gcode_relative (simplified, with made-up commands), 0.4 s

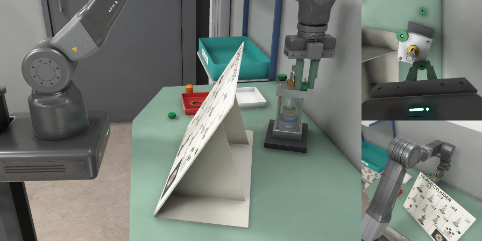R 702 -29 177, 0 0 -100, 100 3 0, 21. Base. Camera 373 -956 531, 1 90 -44, 100 -2 -2

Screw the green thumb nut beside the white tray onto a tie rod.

G91 G1 X0.0 Y0.0 Z0.0 A0.0 B-0.1 C-39.0 S31.2
